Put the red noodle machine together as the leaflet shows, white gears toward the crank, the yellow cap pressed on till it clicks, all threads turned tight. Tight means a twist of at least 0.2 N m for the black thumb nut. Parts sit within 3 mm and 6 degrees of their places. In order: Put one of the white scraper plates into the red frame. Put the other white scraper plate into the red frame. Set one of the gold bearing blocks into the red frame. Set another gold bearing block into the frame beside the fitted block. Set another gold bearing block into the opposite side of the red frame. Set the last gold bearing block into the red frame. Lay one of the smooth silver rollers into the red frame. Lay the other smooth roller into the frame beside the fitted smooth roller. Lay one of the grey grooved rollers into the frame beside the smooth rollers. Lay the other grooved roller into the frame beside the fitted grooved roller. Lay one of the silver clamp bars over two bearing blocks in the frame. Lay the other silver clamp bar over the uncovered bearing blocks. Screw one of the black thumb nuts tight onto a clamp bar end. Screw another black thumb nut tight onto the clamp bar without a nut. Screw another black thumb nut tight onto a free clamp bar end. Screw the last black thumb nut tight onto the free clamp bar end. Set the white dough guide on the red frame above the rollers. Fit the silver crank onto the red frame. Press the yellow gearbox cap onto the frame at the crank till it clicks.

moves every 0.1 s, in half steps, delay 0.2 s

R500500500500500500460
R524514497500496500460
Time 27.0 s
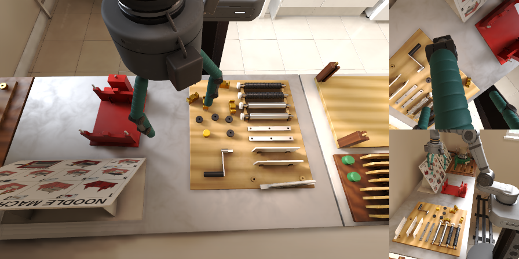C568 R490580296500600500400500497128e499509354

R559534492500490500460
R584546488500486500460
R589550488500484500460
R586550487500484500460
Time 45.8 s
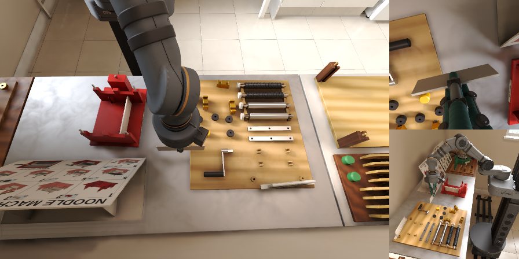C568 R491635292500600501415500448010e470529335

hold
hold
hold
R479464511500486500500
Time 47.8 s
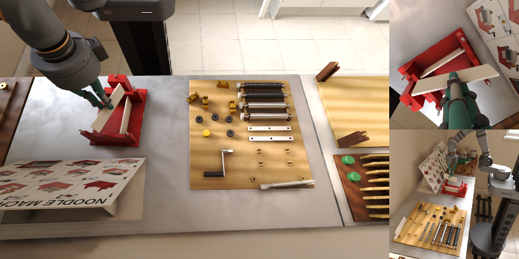C568 R437615316501600500519500402010e428505361

R466552517500476500500
R484542508
R496524500
R500508500
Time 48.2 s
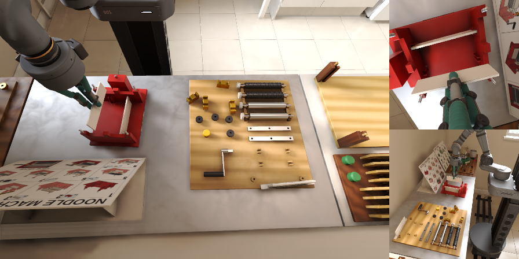C568 R424626322501600501546500411010e420507358

R500502500
R500500500500498500500
hold
R500498500500500500500
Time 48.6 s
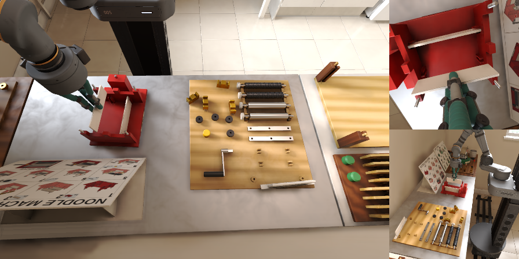C568 R423629322501600500547500412010e420508356

R500500500
R501502502
R501506502497500499500
R501514502
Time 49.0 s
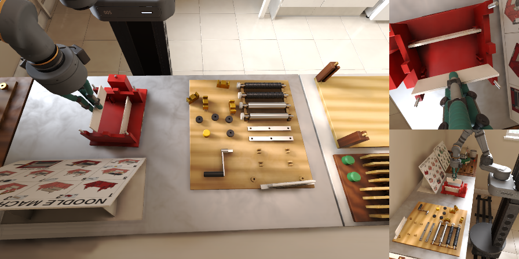C568 R423629322501600501548500412010e420508356

R498524501
R499530498
R500530500
R501528502
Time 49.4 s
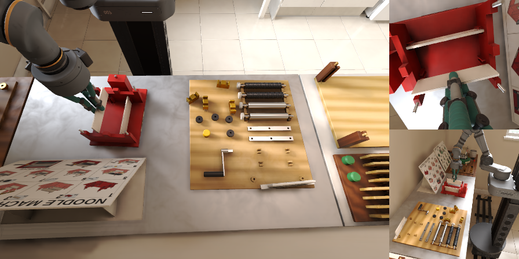C568 R423633322501600499548499412010e420509354

R500528500
R500530500
R500528500
R500522500
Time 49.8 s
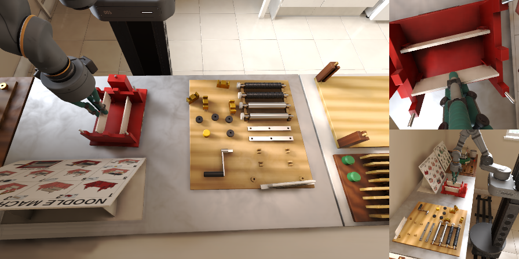C568 R423640322501600500548499412010e421513348

R500518500
hold
R500502500
hold
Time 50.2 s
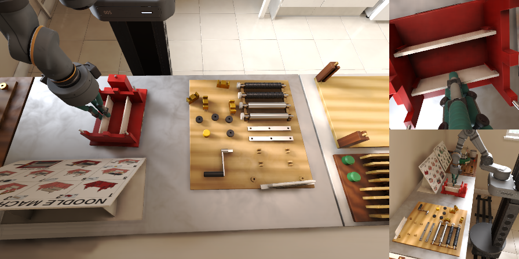C568 R423645322501600500547499412010e421516343

hold
R500500500500500500510
hold
hold
hold
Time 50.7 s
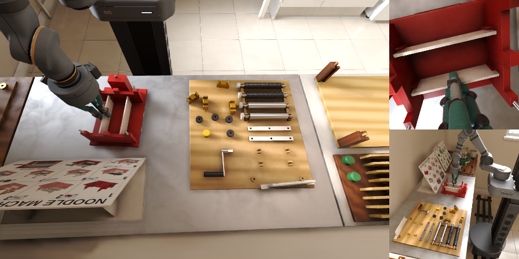C568 R423645322501600499547499412012e421516343

hold
hold
R500488500
R500468500
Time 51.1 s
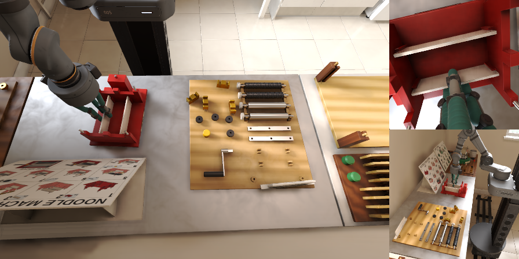C568 R423645322501600499547499412020e421516343

R504454502
R512450504500496500500
R529450508500486500514
R554448516501474502500
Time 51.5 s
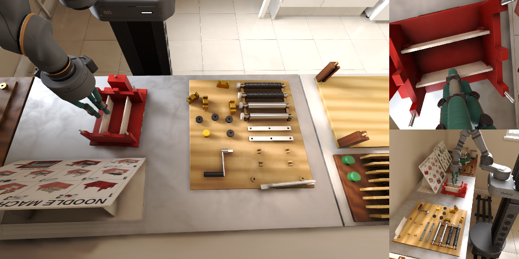C568 R424637322501600499548499412020e421512349

R575452522501464502522
R584464526500460500500
R588476528502458499500
R592486530502458499500
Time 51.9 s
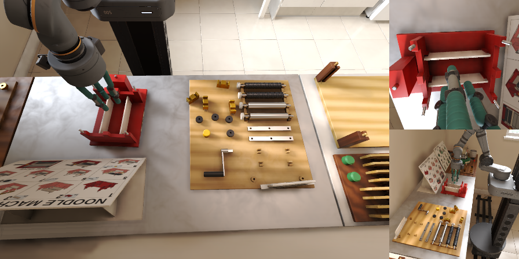C568 R437626326500600499565499424038e427506360

R595494528500456500500
R596498530500456500500
R598500529502456499500
R596502530502454499500
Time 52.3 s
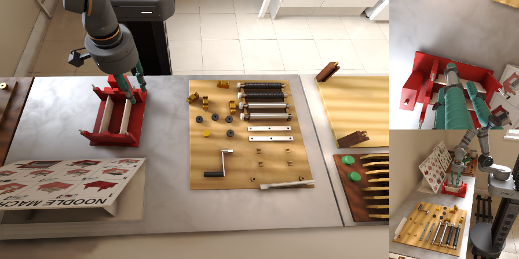C568 R457624333500600499587499450043e437504365

R593504529502454499500
R593508529500456500500
R593516529499458498500
R592526528501458497500
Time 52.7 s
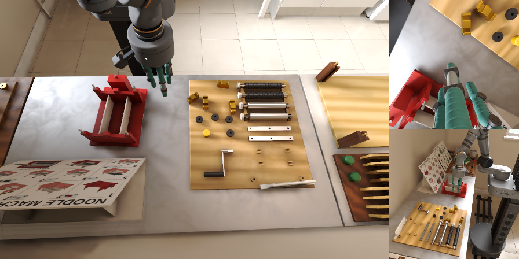C568 R478624339500600500598500482043e450505366

R580536523502462499500
R564544519500470500500
R539542514499482498500
R516530507
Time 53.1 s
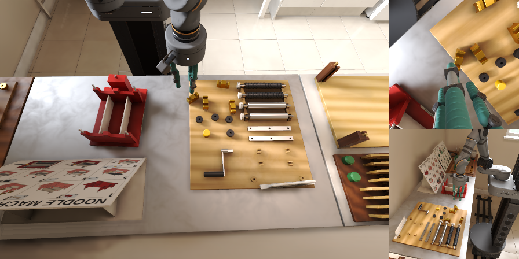C568 R497631345499600500599501513043e466509365

R500514500
hold
R499502498
hold
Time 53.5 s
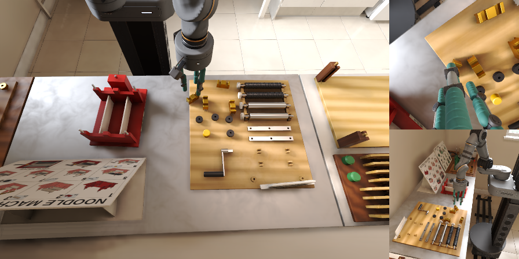C568 R500636346500600499598500518043e473513364

R500500500
R497512499500502500500
R494534499499506498500
R494550499499508498500
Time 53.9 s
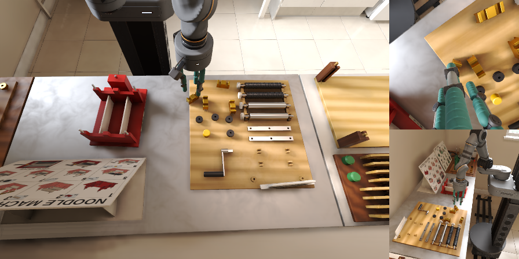C568 R500637346500600499598500517043e473513363

R497554499
R500546500
R500532500
R500518500
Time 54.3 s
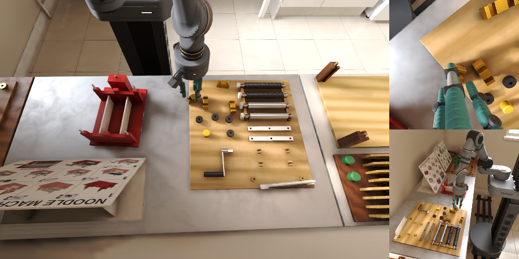C568 R499647346501600499599499514043e478519360

hold
hold
R500500500
R500500500500500500480
hold
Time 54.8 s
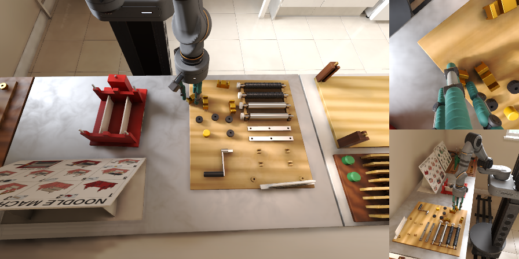C568 R499651346501600499599499514043e481522358

R500500500
hold
hold
hold
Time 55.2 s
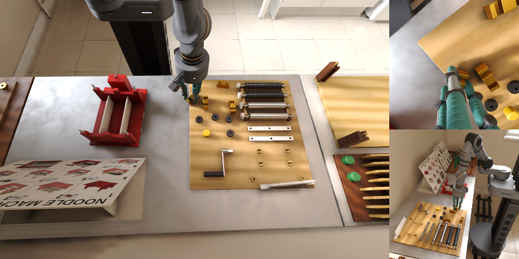C568 R499651346501600499599499514030e481522358

hold
hold
R500478500500500500490
R496454498
R485434491500504500500
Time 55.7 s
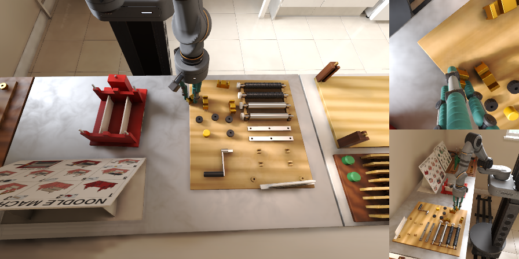C568 R499650346501600499599499514030e481522358

R474428481501510502500
R456440466503516501500
R438460453503520501500
R427472446500524500500
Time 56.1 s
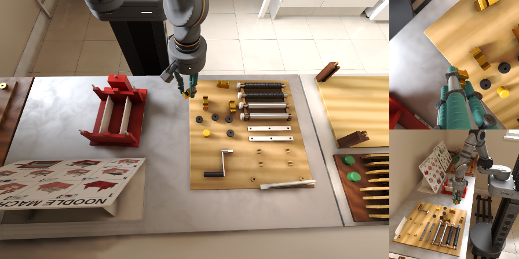C568 R495636343501600499600499509030e471513362

R422478442498526501500
R420484443499528503500
R421486441501528502500
R420486439501526502500
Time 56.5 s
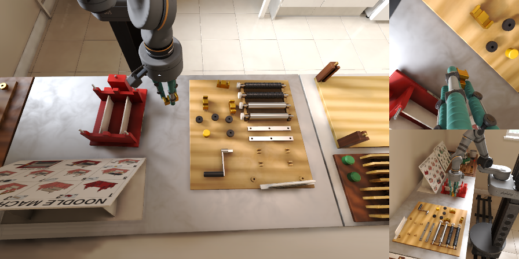C568 R479630331501600499599499490030e456510359

R418486440499526503500
R418486440499528503500
R420486439498528501500
R420484439498528501500
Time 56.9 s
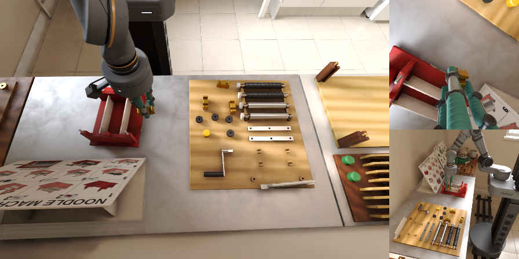C568 R463627320500600501596500472029e444510354

R423488444499526503500
R440504457499518503500
R463520474498512501500
R483524487498506501500
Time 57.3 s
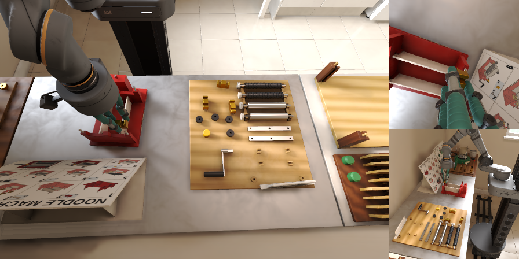C568 R444624305499600501587501451029e434512348

R496518498
R503508501
R503502501
hold
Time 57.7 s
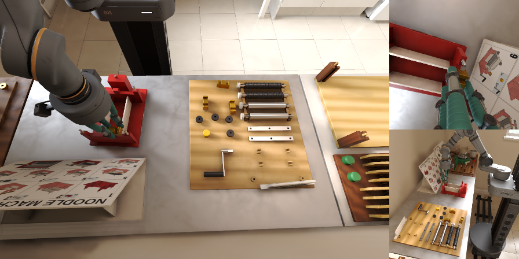C568 R441629303499600501585501448030e432515344

hold
R500500500497502502500
R500504500495502503500
R500514500
R500522500498500501500
